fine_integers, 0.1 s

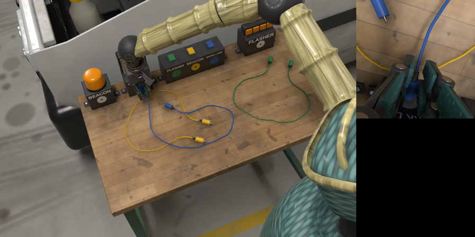R 860 9 56, 4 -2 -100, 27 96 -1, 15. Base. Camera 13 358 1148, 50 -28 -82, -60 -80 -9
85960,925,5587,4295,30738,-188,1512,0,0,0

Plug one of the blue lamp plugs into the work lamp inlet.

87012,619,5514,4269,30636,-181,0,10,0,-2
